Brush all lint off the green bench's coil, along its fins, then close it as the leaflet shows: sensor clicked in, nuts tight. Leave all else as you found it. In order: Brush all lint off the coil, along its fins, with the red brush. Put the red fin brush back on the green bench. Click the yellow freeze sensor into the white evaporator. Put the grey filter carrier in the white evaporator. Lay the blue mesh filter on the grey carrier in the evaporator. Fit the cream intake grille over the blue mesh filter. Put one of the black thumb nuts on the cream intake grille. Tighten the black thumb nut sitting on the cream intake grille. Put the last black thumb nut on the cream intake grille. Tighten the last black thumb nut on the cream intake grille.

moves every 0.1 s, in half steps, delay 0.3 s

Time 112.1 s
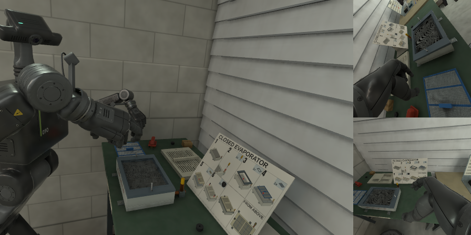C516 R466553381489577563598499518078t515500624i524593626m507594625r490541566l479539560e396560306 L452612552516598513435501576021t515478625i515428626m506457575r490460566l479461560e362596567

L462562532516522474500
L471572523515522476500
L485566511511520481500
L494552505508514486500
L499530502506508492500
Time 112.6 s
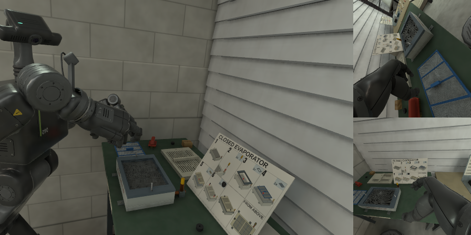C516 R466552381489577563598499518078t515500624i524593626m507594625r490541566l479539560e396560306 L439622563540589521451501587021t515478625i515428626m506457575r490460566l479461560e346608552

L502512501502502497500
hold
hold
hold
L503498500
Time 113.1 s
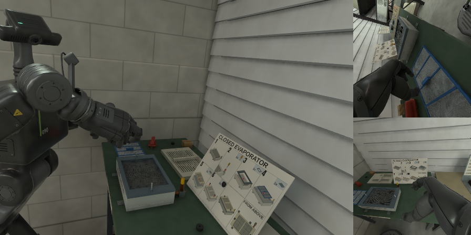C516 R466552381489577563598499518078t515500624i524593626m507594625r490541566l479539560e396560306 L437633564552583522461500592021t515478625i515428626m506457575r490460566l479461560e341613544

hold
L506498499
L507500500
hold
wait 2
L503514500t500495500i500504500
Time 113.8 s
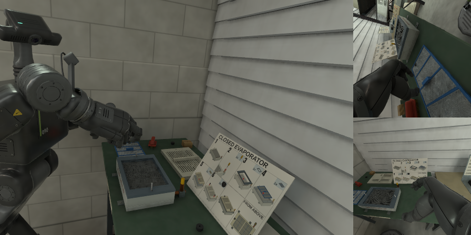C516 R466553381489577563598499518078t515500624i524593626m507594625r490541566l479539560e396560306 L438633564552583522460500592021t515478625i515428626m506457575r490460566l479461560e342613544

L506530502t500494500i500505500
L508544503t500494500i500506500
L509546504t500495500i500506500
L508544503t500495500i500506500
L506534502i500506500
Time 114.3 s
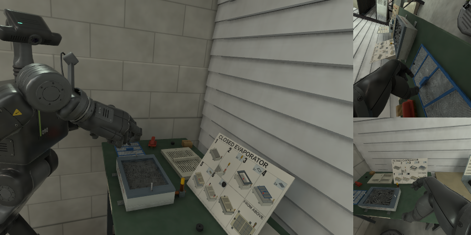C516 R466552381489577563598499518078t515500624i524593626m507594625r490541566l479539560e396560306 L439638565552583522460500592014t515473625i515432626m506457575r490460566l479461560e342614543

L504518501t499496500i500506500
L503506500t500495500i501506500
Lt500495500i501506500
Lt500495500i501507500
Lt500496498i500505498m500500499
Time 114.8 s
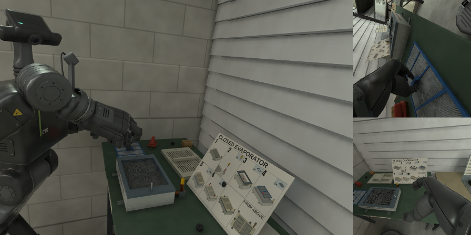C516 R466552381489577563598499518078t515500624i524593626m507594625r490541566l479539560e396560306 L440645565552583522460500592003t515467625i516441626m506457575r490460566l479461560e343616541

Lt501492497i501509496m500500497r500500498l500500498
Lt502489496i502510495r500500497l501500497
Lt501489496m500500497r500500497
Lt501488497i502510497m500500497r500500497l501499497
Lt501489497m500500497r500500497
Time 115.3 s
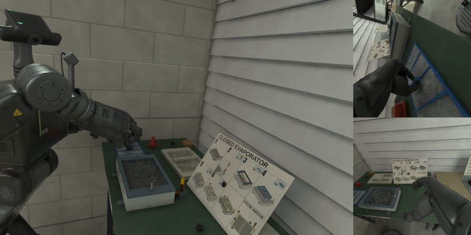C516 R466553381489577563598499518078t515500624i524593626m507594625r490541566l479539560e396560306 L440646565552583522460500592001t515466624i516444625m506457572r490460564l479461558e343616541

Lm500500497r500500497l500500498
L503488500i501511496m500500497r500500497l500500498
L503466500
L504438498m500500497r500499497l500499498
L505414494
L510402480500502500500m500500497l500499498
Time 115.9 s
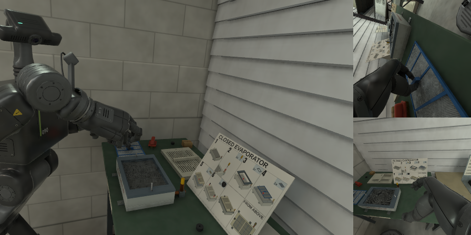C516 R466552381489577563598499518078t515500624i524593626m507594625r490541566l479539560e396560306 L440643565552583522460500592000t515465624i516443626m506456567r490460559l479460554e343615542

L516400464
L523408448m500499498r499499499l500499499
L529422429
L534438416
L537454408r500498499
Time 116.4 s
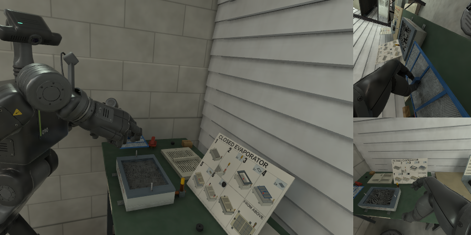C516 R466552381489577563598499518078t515500624i524593626m507594625r490541566l479539560e396560306 L442620558552583522461500592001t515465624i516443626m506456564r490459557l478459551e346610550

L540466400
L539476398
L541482399
L542486397498502499500e573482533
L540492396e585480529
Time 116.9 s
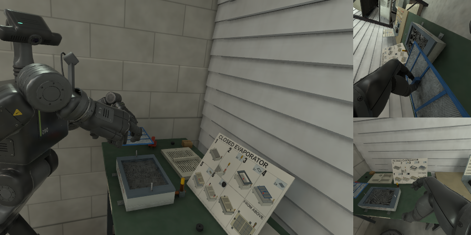C516 R466552381489577563598499518078t515500624i524593626m507594625r490541566l479539560e396560306 L450609537551583522461500592001t515465624i516443626m506455563r490457556l478458551e353607556

L540494396e597482523
L540498396e610490508
L542500397e619512482
L542504397e620534453
L542508394497502500500e616548428
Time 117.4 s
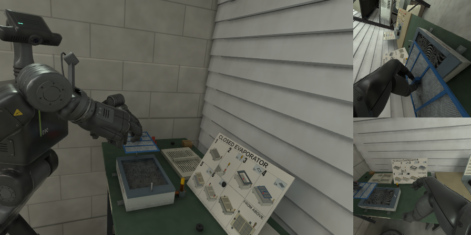C516 R466553381489577563598499518078t515500624i524593626m507594625r490541566l479539560e396560306 L461606508552583522462499592001t515465624i516443626m506455563r490457556l478458551e379602565

L539516398e597550420
L536528403500502500500e572548417
L527544428
L512560462
L503564490
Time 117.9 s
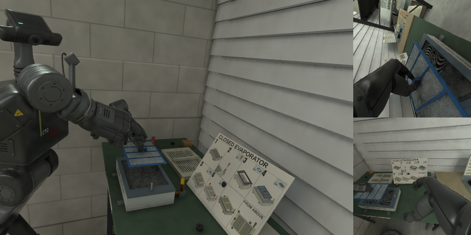C516 R466553381489577563598499518078t515500624i524593626m507594625r490541566l479539560e396560306 L471610482551583521462500593001t515465624i516443626m506455563r490457556l478458551e405613548

L499554502
L499538504
L500522503
hold
hold
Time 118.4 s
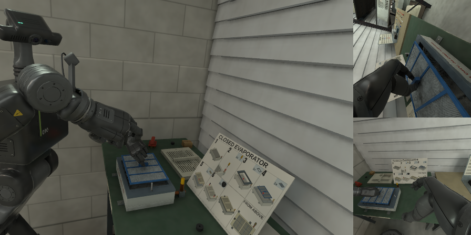C516 R466553381489577563598499518078t515500624i524593626m507594625r490541566l479539560e396560306 L473624477552583521462500593001t515465624i516443626m506455563r490457556l478458551e400618544

hold
L499500502
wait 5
L498498503
hold
hold
L500500503
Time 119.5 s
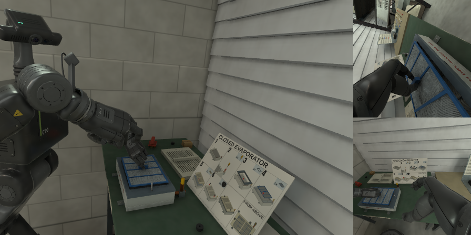C516 R466553381489576563598499518078t515500624i524593626m507594625r490541566l479539560e396560306 L473625477552583521462500593001t515465624i516443626m506455563r490457556l478458551e399618545

hold
hold
L502506501498500499500
L502510501498500496500
L502510501
L502506501
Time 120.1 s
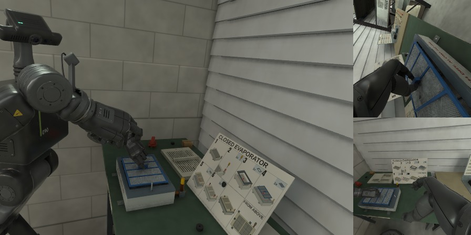C516 R466553381489576563598499518078t515500624i524593626m507594625r490541566l479539560e396560306 L473626477552583521462500593001t515465624i516443626m506455563r490457556l478458551e398618545

L500508500
L499510502
L499510502
L500510503
hold
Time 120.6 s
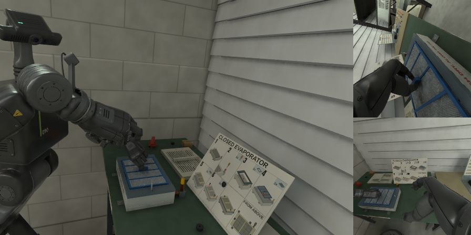C516 R466553381489576563598499518078t515500624i524593626m507594625r490541566l479539560e396560306 L473628477553582520463501593001t515465624i516443626m506455563r490457556l478458551e396619545

L502504501
hold
hold
L499500502
hold
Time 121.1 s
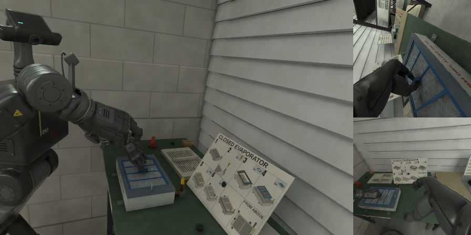C516 R466553381489576563598499518078t515500624i524593626m507594625r490541566l479539560e396560306 L473630477553582520462501593001t515465624i516443626m506455563r490457556l478458551e395619545

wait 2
Lt501492498i502508498
Lt500497499i500503499
Lt500501500i500499500
Lt500501500
Lt500502500i500498500
Lt500502500i499498500
Lt500506500i499493500m500500502r500501501l500501501
Lt500510500i499489500m500499504r500500503l500500503
Lt500511500i499487500m500500505r500501505l501502505
Lm500503505r500503505l500501503
Lm500502505r500502505l501502505
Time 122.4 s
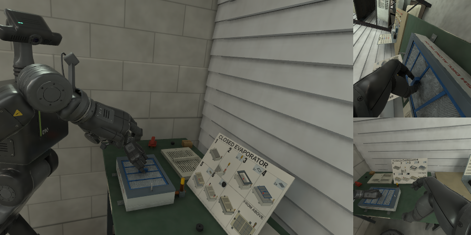C516 R466553381489576563598499518078t515500624i524593626m507594625r490541566l479539560e396560306 L473630477553582520462501593012t515472625i515435626m506455565r490457557l478459552e395619545

Lm500501504r500501504
Lm500499503
Lm500500502r500500502l500500502
Lm500500502l500500501
hold
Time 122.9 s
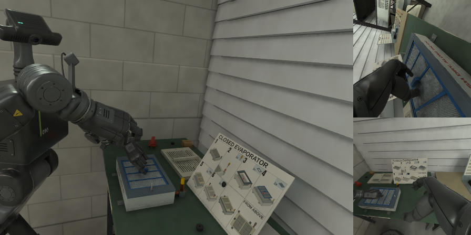C516 R466553381489576563598499518078t515500624i524593626m507594625r490541566l479539560e396560306 L473630477553582520462501593024t514480625i514426626m506457573r490460565l479461559e395619545

L500496503r500500501
L502476504
L509454511
L534446535
L558452559e533466526
L574464575
L575474577
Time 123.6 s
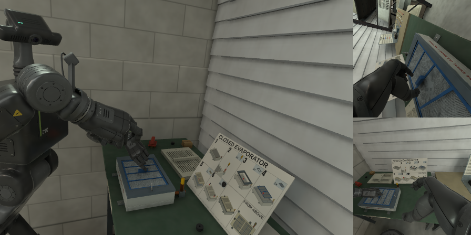C516 R466553381489576563598499518078t515500624i524593626m507594625r490541566l479539560e396560306 L476623480553582520463501593024t514480625i514426626m506457574r490460566l478461560e400616547

L564482566
L545486550
L523492526
hold
hold
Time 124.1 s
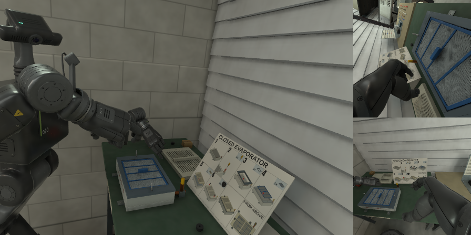C516 R466553381489577563598499518078t515500624i524593626m507594625r490541566l479539560e396560306 L492617496553582520463501593024t514480625i514426626m506457574r490460566l478461560e405608553

hold
hold
hold
L500500500
hold
hold
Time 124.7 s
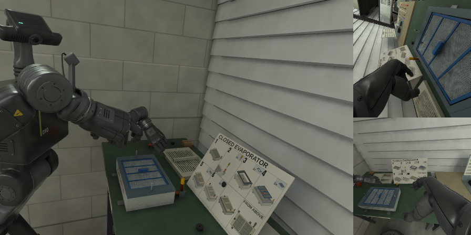C516 R466553381489576563598499518078t515500624i524593626m507594625r490541566l479539560e396560306 L493616497553582520463501593024t514480625i514426626m506457574r490460566l478461560e405607553

hold
Li501499500m500499501
Lt500507501i501491501m499499512
Lt500519501i503480501m498487534
Lt501527499i506474499m497459547
Lt501525497i506480497m500446538
Li506488497m502451517
Lm503472502
hold
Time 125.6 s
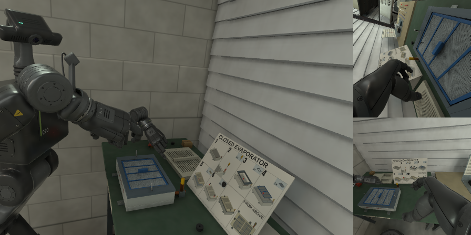C516 R466553381489576563598499518078t515500624i524593626m507594625r490541566l479539560e396560306 L493616497553582520462501593057t515497626i518406627m504445608r490460566l478461560e405607553

hold
hold
hold
hold
hold
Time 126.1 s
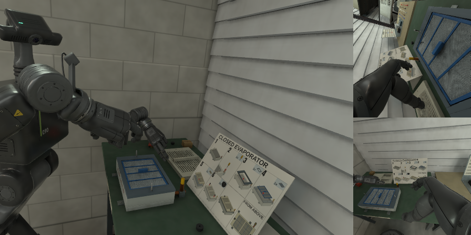C516 R466553381489576563598499518078t515500624i524593626m507594625r490541566l479539560e396560306 L493616497553582520462501593096t515512623i524395624m507394625r490460566l478461560e405607553

hold
L513504519t500494501i500504501m500503500
L528510540t500487501i500511501m500508500
L546516566499498502500t500483501i500516501m500513500
L559520579498498506500t500485500i500513500m500513500
L566522590496498509500t500486500i500512500m500513500
L569520592495498514500t500488500i500512500m500512500
L569520592494498515500t500495500i500505500m500512500
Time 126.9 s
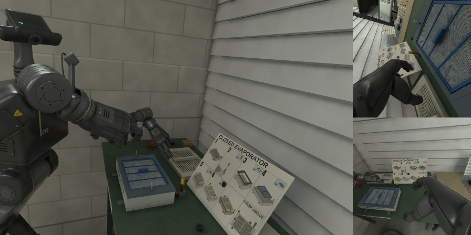C516 R466553381489576563598499518078t515500624i524593626m507594625r490541566l479539560e396560306 L500619506552583520462501592077t515498624i524408625m507404625r490460566l478461560e405606555

L569520589494498515500t500496500i500505500m500505500
L567522588495498514500i500503500m500505500
L562520584495498514500t500498500i500503500m499500500r500500499
L550516571497498510500m500502500r500501500
L535512550500498507500t500498500i500501500m500501500r500500499
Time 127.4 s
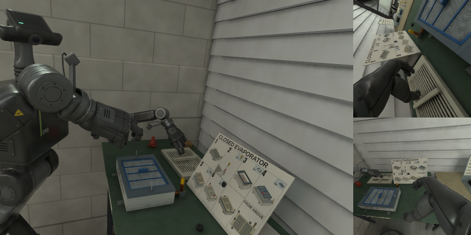C516 R467553381489577563598499518078t515500624i524593626m507594625r490541566l479539560e396560306 L519626531540590516460501592049t515485624i524421625m507420625r490460566l478461560e418598553

L517506527t500494500i500504500m500504500r500500498l500500498
Lt500499500i500501500m500501500r500499500l501500500
L497498500500500500500t500501500i500499500r500500501
Li500498500l500500501
hold
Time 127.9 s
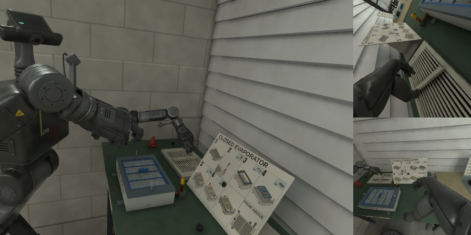C516 R467553381489577563598500518078t515500624i524593626m507594625r490541566l479539560e396560306 L527629543534593515460500591042t516481624i523425625m506424625r490460565l479461558e428592548

L499506502t500496500i500505500m500504500
L500522503
L503538502t500496500i500505500m500504500
L503546502t500497500i500505500m500504500
L503546502t500497500i500505500m500504500
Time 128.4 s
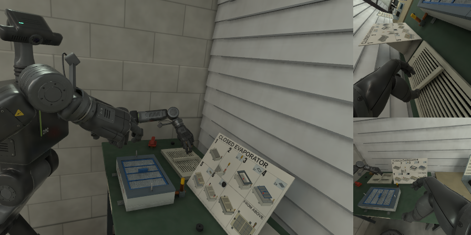C516 R467553381489577563598500518078t515500624i524593626m507594625r490541566l479539560e396560306 L527630543534593515460500591039t515480624i524427625m506426625r490460566l478461560e429593548

L502538501t499497500i500505500m500504500
L502524501t499497500i500505500m500504500
L499510502t500497500i500505500m500504500
Lt500497500i500505500m500504500
Lt500496500i500505500m500504500
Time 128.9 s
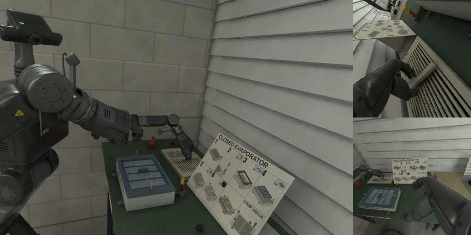C516 R467553381489577563598500518078t515500624i524593626m507594625r490541566l479539560e396560306 L528641543534593515460500591029t515476624i524434625m506432625r490460566l478461560e430595545

Li500505500m500504500
Lt500496500i500505500m500504500
Lt500496500i500500499m500504500
Lt500496500m500504500
Lt500496500i500498500m500504500
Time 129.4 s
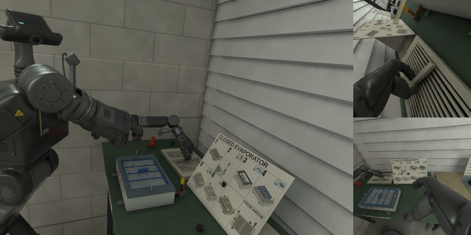C516 R467553381489576563598500518078t515500624i524593626m507594625r490541566l479539560e396560306 L528641543534593515460500591017t515472624i524441626m506438625r490460566l478461560e430595545

Lt500496500m500504500
Lt500499500i500499500m500501500
Lt501494498i499502499m500503498r500500499l501500499
Lt501488496i499505498m500505497r500500497l501500497
Lt501485495i499506498m499507496
Lr500500497
Li499505499m499508497r500500497l501499497
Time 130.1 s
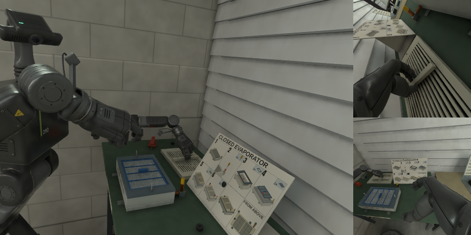C516 R467553381489577563598500518078t515500624i524593626m507594625r490541566l479539560e396560306 L528641543534593515460500591012t515467624i523440625m506442625r490460566l479461559e430595545

hold
Lr500500497
Lr500500497l500500498
hold
Lr500499497l500500498
hold
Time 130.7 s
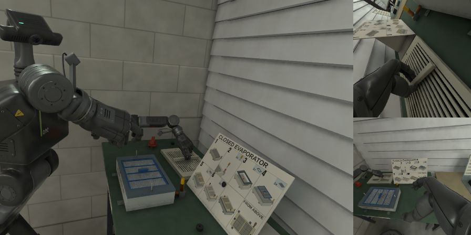C516 R467553381489577563598500518078t515500624i524593626m507594625r490541566l479539560e396560306 L528641543534593515460500591010t515466624i523442625m506442625r490460560l479460554e430595545

hold
L497496500r499499499l500499499
hold
hold
Li500505498r500498499l500499499
hold
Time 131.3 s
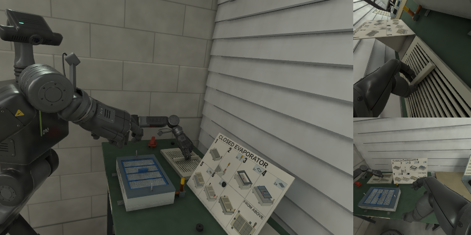C516 R467553381489577563598500518078t515500624i524593626m507594625r490541566l479539560e396560306 L528641543534593515460500591010t515466624i523442625m506442625r490459557l479459551e430595545

hold
L497472500
L493448500
L475424494
L449418488
L426422476500502500500
L414434465
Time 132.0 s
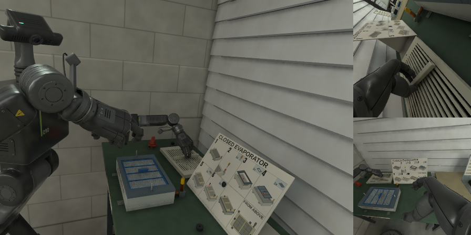C516 R467553381489576563598500518078t515500624i524593626m507594625r490541566l479539560e396560306 L527635543534593515460500591010t515466624i523442625m506442625r490457556l478458550e427594548

L411444453
L414450445
L417452438499502502500
L421454431
L426456425
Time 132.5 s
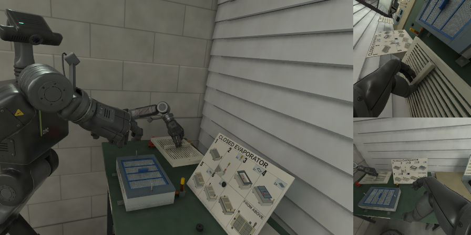C516 R466553381489577563598500518078t515500624i524593626m507594625r490541566l479539560e396560306 L508618535535592515460500592010t515466624i523442625m506442625r490457556l478458550e411595560

L431456418
L437458413499502502500
L442462409
L449468407
L453472402e538518471
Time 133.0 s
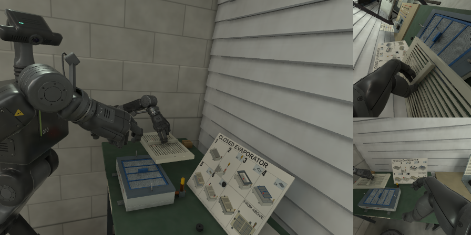C516 R466553381489577563598500518078t515500624i524593626m507594625r490541566l479539560e396560306 L490607516535593515461500592010t516466624i523441625m506442625r490457556l478458550e405594563

L456482400500502500500e546524460
L460494398
L467516405
L476536421t499487496
L485544452497502500500
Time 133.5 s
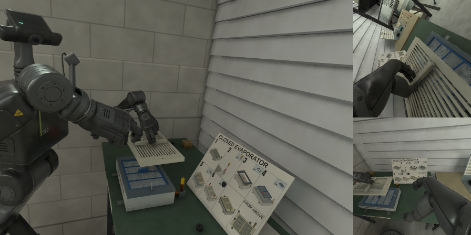C516 R466553381489577563598499518078t515500624i524593626m507594625r490541566l479539560e396560306 L477601491535593515462500593010t516466624i523441625m506442625r490457556l478458550e415598555

L494542484
L499528502
L499514504
L499504502
hold
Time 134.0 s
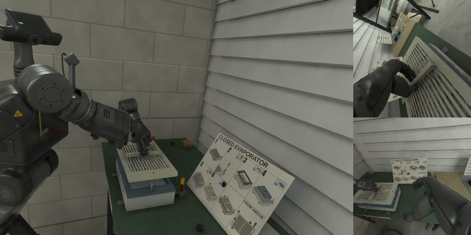C516 R466553381489576563598499518078t515500624i524593626m507594625r490541566l479539560e396560306 L473610477534593514463500593010t515466624i523442625m506442625r490457556l478458550e415605550

hold
hold
hold
hold
hold
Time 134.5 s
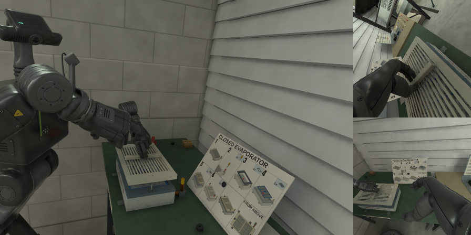C516 R466553381489576563598499518078t515500624i524593626m507594625r490541566l479539560e396560306 L473611477534593513463500593010t515466624i523442625m506442625r490457556l478458550e414605550

L500498503
hold
hold
hold
L500502503500502497500
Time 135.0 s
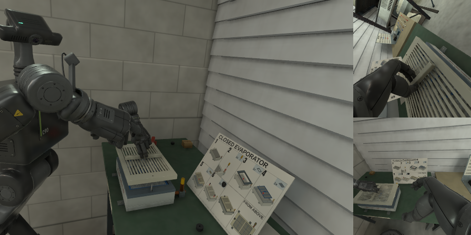C516 R466553381489576563598499518078t515500624i524593626m507594625r490541566l479539560e396560306 L473611477535593513463500593010t515466624i523442625m506442625r490457556l478458550e414605550

L500504503500504497500
L499506504
L498506503
L499504502
hold
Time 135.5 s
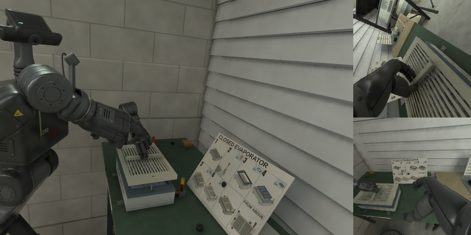C516 R466553381489576563598499518078t515500624i524593626m507594625r490541566l479539560e396560306 L473612477536592513465501594010t515466624i523442625m506442625r490457556l478458550e413605551

hold
hold
L499498502
L499498502498502499500
L499500502
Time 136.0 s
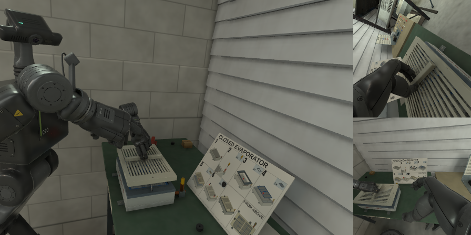C516 R466553381489576563598499518078t515500624i524593626m507594625r490541566l479539560e396560306 L473613477536592513465501594010t515466624i523442625m506442625r490457556l478458550e413605551

L499502502
L500502500
L500504500
L499506502
L499508502
